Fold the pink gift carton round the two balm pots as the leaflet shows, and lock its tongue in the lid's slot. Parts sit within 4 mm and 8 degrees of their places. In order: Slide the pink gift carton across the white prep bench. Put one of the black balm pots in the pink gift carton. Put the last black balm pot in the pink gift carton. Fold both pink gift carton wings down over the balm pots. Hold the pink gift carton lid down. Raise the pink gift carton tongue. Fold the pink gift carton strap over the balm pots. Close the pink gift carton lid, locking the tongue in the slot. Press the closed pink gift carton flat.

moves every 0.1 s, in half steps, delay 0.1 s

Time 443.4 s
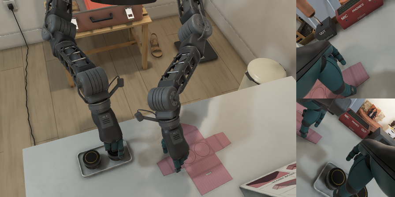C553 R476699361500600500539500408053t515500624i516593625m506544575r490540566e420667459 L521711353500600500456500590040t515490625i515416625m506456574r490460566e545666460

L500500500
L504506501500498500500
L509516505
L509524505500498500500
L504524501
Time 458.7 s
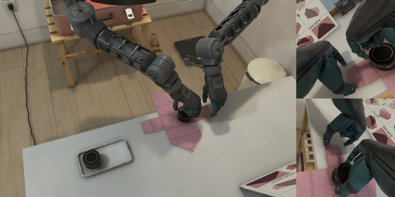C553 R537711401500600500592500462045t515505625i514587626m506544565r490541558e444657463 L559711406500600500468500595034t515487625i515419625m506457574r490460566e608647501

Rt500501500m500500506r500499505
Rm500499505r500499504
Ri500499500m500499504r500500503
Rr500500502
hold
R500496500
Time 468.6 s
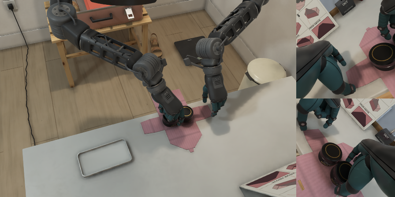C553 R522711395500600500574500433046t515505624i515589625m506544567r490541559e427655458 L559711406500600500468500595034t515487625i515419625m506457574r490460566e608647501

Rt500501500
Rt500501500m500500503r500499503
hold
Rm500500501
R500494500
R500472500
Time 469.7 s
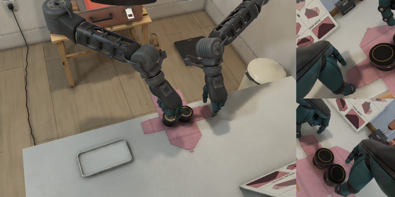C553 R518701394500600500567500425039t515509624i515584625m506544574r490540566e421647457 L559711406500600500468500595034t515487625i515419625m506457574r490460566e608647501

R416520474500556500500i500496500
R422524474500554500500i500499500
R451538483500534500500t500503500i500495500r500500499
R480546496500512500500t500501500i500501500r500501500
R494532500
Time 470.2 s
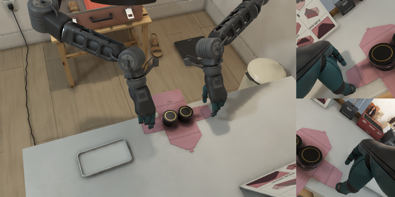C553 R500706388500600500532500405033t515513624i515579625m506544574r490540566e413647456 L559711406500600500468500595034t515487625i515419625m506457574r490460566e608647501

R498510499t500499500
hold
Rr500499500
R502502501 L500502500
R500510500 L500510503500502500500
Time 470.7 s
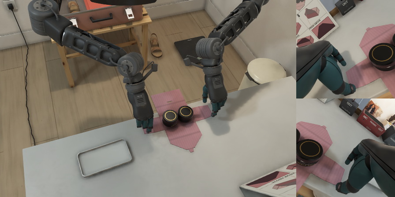C553 R500710388500600500531500405033t515513624i515580625m506544574r490541566e413649456 L559711406500600500468500595034t515487625i515419625m506457574r490460566e608647501

R501520498 L500518506500506500500
R501524498 L500524506
R500524500 L502524501
R498518499 L500516500
R498510499 L500510500
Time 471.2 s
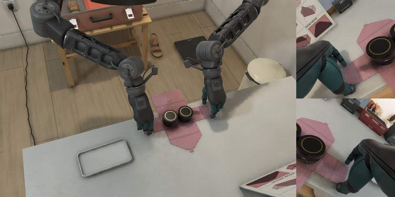C553 R500715388500600500531500405033t515513624i515580625m506544574r490540566e413652456 L559715407500600500470500596034t515487624i515419625m506457574r490460566e608648501

hold
L499508504
Lt501497500
Rt500502500 Lt501497500i500501500
Rt500503500 Lt501497500
Rt501503500 Lt501496500
Rt500507500i500494500 Lt501493500i500506500
Rt500513500i500488500 Lt501488500i500512500
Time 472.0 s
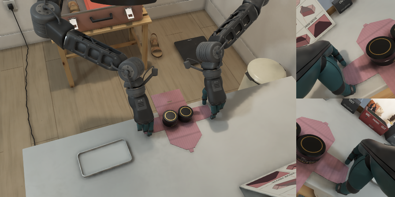C553 R500715388500600500531500405035t515512624i515581625m506544574r490540566e414652456 L559715407500600500470500596035t514488624i515419625m506457574r490460566e608648501

Rt500512500 Li500512500
Rt501512500i501487500 Lt501489500i501512500
Rt501511500i501494500 L500508503t500489500i500506500
Rt500510500i500493500 Lt500490500i500506500
Rt501502499i501495499 Lt500498499i500505499
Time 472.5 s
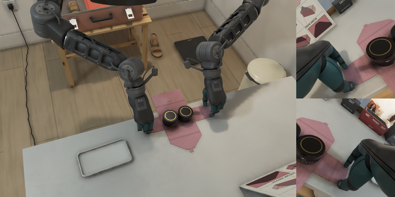C553 R500715387500600500531500405020t515522625i515570626m506544574r490540566e414652456 L559715406500600500470500596020t515479625i515430626m506457574r490460566e608648501

Rt501505498i501490497m500500498r500501498 Lt501494498i502509498m500500498r500499498
Rt501509497i502486496m500500497r500500497 Lt501491497i502513496m500500497r500500497
Rm500500497r500500497 Lm500500497
Rm500500497r500500497 Lm500500497r500500497
Rm500500497r500500497 Lm500500497r500500497
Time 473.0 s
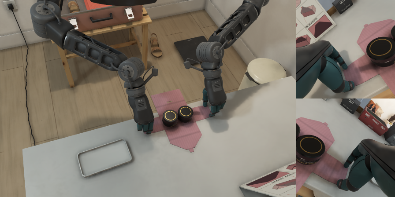C553 R500715387500600499531499405021t515521624i515570626m506544571r490540563e414652456 L559715406500600499470501595021t515480624i515431625m507457571r490460563e608648501

hold
R498506506m500500497r500500497 L498506506m500500497r500499497
R499492507 L498492506
R501476508m500500497r500501497 L496476505m500500497r500499497
R506460505 L491462498t501491499i502510498m500500497r500499497
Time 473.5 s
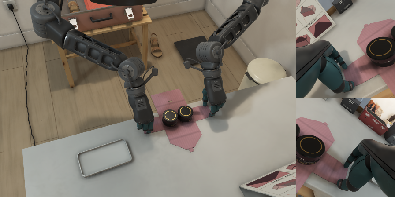C553 R500715388500600500531500405021t515521624i515569626m506544567r490540559e413652456 L559715407500600500470500595021t515480624i515431625m507457567r490459559e608648501

R514456502500500500500m500500497r500501498 L485458492t501495499i501507499
R523458504 L478460492i501506499m500499499r500499500
R526464510e521478500 L474464493t501494499i501507499e496494489
R528474511t502510498i502489497m500501499r500501499e520480502 L474474493t501492499i501508498e487486481
R523482510t502511498i502488497 L477482493t501491499i501509498m500499499e490482484
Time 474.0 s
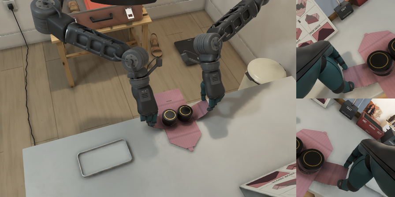C553 R504704389500600500531500405021t514520624i515569625m506544564r490542557e416647456 L555704406500600500470500595022t514481624i515431625m507456564r490458557e607646499

R515492508r500502499 L486490495t502490499i502510498r500500499
Rr500501500 Lt502489498i502511497
Rt501507499i501494498m500500502r500499502 Lt501493499i501505499m500500502r500501501
Rt501499500i501504500m500500506r500497506 Lt501500500i500495500m500501507r500501505
R502504501t501494500i500510500m500497509r500499506 Lt501505500i500489500
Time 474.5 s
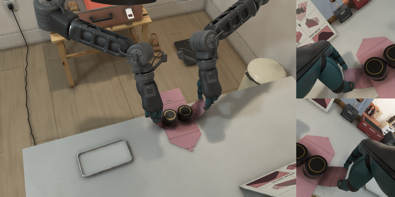C553 R507701390500600500531500405021t514520624i515569625m506545564r490542557e418645457 L552702404500600500470500595022t514481624i515431625m507455565r490458557e606644497

Rt501492500i500511500m500498508r500498507 Lt501507500i500488500m500500505r500501506
Rm500500506r500499505 Li500492500m500500505r500501505
Rt500497500i500503500r500499504 Lt500503500r500501504
hold
hold
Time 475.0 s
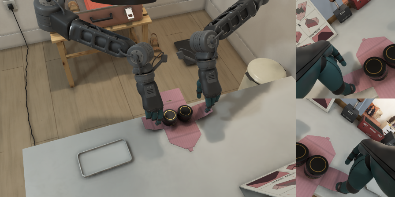C553 R507702390500600500531500405033t515513624i515581625m506543574r490540565e419645457 L552702405500600500470500596034t515487624i515420625m507456573r490460565e606644497

hold
R483502507505500488500t500495500i500505500 L507500498496526505500t500505500i500494500
R468504512508500475500t500483500i500517500 L514498496489550509500t500507500i500492500
R458506514509500471500t500479500i500521499 L517498499488560511500i500494500
R460504515509500471500 L517500499488562511500
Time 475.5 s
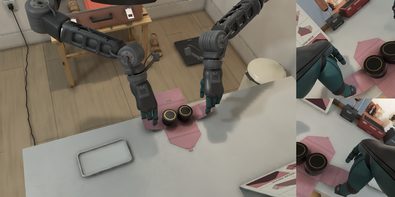C553 R503702392511599503531500405049t515503625i515592626m506544574r490540566e411647456 L553702404495600496493504600042t515492624i515413626m507456574r490460566e609645502

R464504514509500471500 L517498496487560512500
R465504512509500471500i500502500 L518496495487556512500
R467506514510500474500 L515498495488554511500
R467506514510500474500 L512500495488552511500
R468506512510500474500e443520519 L511502496488552511500
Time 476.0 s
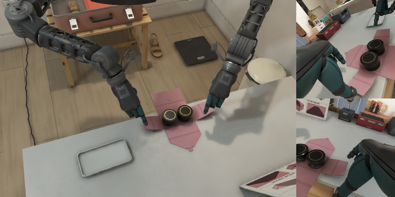C553 R495703397536593511531499405067t515491624i515603625m506544574r490540566e392655459 L557701403482598491543516589044t515494624i515413626m507456574r490460566e612648510

R468508512510500474500 L511502496488556511500
R473516513508500475500 L507508498490560515500
R480526514507500483500 L503518500490560521500
R488534514504500490500 L499530502492560525500
R498542514 L493538502493558526500
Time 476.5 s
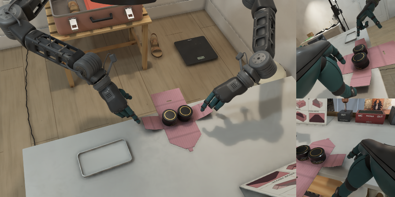C553 R489707400554582517530500405067t515491624i515603625m506544574r490540566e379662464 L558704402464593496578533554044t515494624i515413626m507456574r490460566e609654504

R501540508 L489534504494546522500e456550441
R502522504 L493518505498524511500e474534469
L500506503
hold
hold
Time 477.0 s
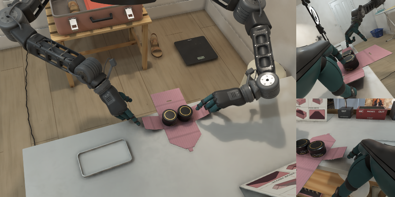C553 R489713402555582517530500405067t515491624i515603625m506544574r490540566e378666466 L557709404452588505584544531044t515494624i515413626m507456574r490460566e601663493

hold
hold
R498500499
L500500500
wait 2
R509500505 L490500496
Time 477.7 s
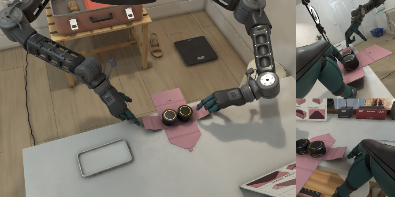C553 R489713402555582517530500405067t515491624i515603625m506544574r490540566e378665466 L556709403452588505584544531044t515494624i515413626m507456574r490460566e601663493

R517500507 L483498493501500498500
R520496507 L479494490504500495500e491506489
R516488503 L481488491507502495500e489502488
R517474505 L480478493508502494500e490494484
R520464507 L479468490509502492500
